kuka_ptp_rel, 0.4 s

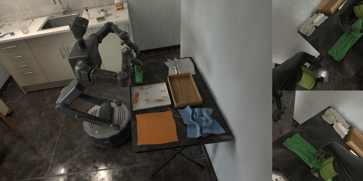R joints 81 19 -81 112 61 -91 79, 405 21 53, -24 0 -97, 95 20 -23, 24, tips 15 27 125, 24 66 125, 6 66 125, -10 40 66, -21 39 60. L joints 86 71 -85 133 68 -73 54, 388 227 70, -15 0 -99, -97 21 14, 24, tips 15 -27 125, 24 -66 125, 7 -66 126, -10 -40 66, -22 -39 59. Torso joints 260. Base. Camera 547 -1335 1029, -10 74 -66, 99 0 -15

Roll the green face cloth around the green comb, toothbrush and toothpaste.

R: PTP_REL {A1 -0.57, A2 0.15, A3 -0.45, A4 0.56, A5 -0.70, A6 0.18, A7 0.49}
R: GRIP(23.7)
L: GRIP(24.1)
